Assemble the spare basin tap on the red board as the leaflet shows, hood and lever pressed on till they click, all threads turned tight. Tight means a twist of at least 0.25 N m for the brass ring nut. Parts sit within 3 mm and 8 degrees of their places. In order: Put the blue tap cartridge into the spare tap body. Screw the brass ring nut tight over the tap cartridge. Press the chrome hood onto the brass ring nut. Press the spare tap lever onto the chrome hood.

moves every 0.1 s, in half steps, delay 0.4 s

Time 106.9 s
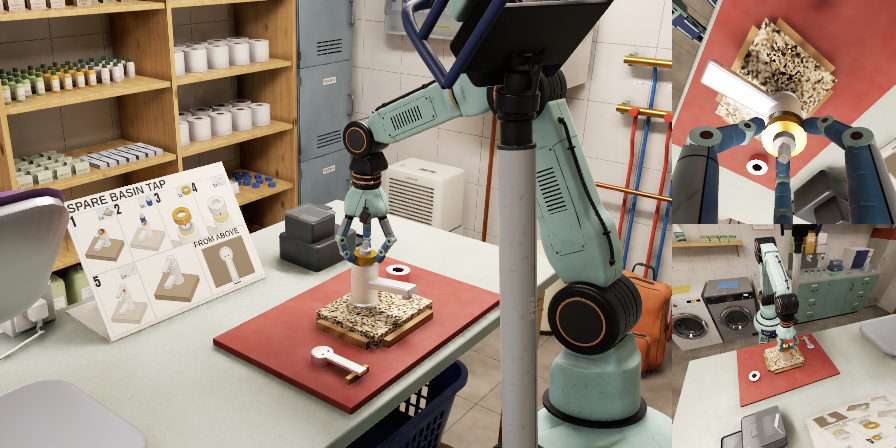C522 R514652599500600500412500547049t500468645i528516646m471515646e577557549

R500500500500396500500
R500500500500398500500
R500500500500396500500i498498500
R500500500500396500500
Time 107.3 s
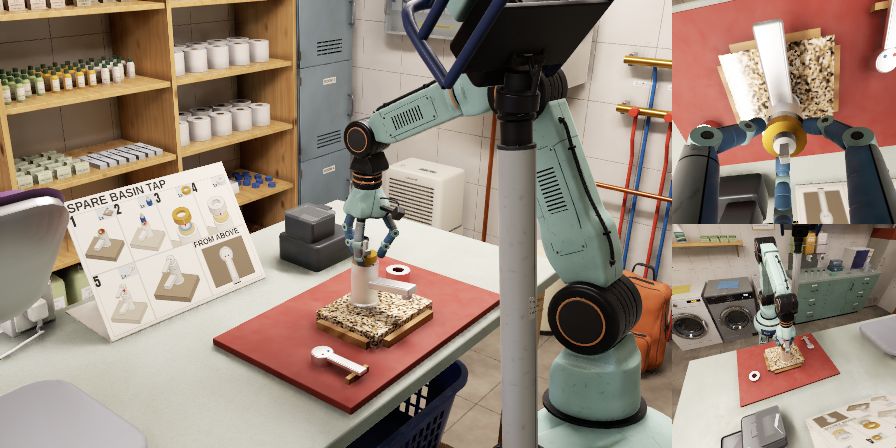C522 R514652599499600500404499471048t500468645i527516645m471515646e577556548

R500500500500398500500
R500500500500402500500t500502501i501500501m499502501
R499500502500412500500t500504500i494496499m507498499
R500500500500432500500t500517494i478487490m524488490
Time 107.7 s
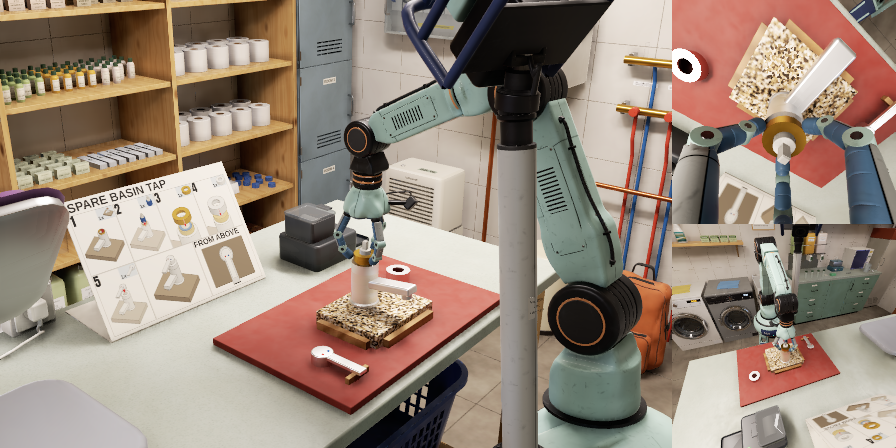C522 R514652599499600500454500411048t500468645i527516645m471515646e577556548

R500500500500462500500t500528487i465480478m536480479
Rt500531484i463478474m538479475
R500498500500498500500m537480476
Rt500529485
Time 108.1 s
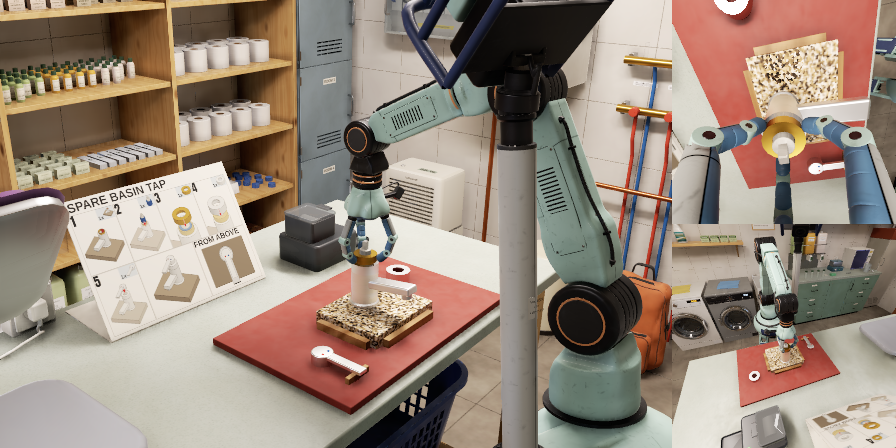C522 R514652599500600500525500403047t500469646i527515646m471516646e577556548

R500498500500504500500
R500498500500528500500i465477475
R500498500500556500500
R500498500500580500500
